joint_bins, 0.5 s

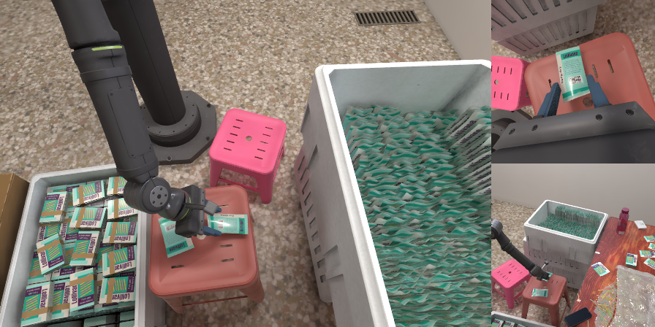R joints 34 95 43 48 43 66, 660 -296 503, 40 34 -85, 68 -73 3, 52. Camera 849 -395 1193, -31 36 -88, 75 66 0

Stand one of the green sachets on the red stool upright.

110 115 124 26 136 189 116
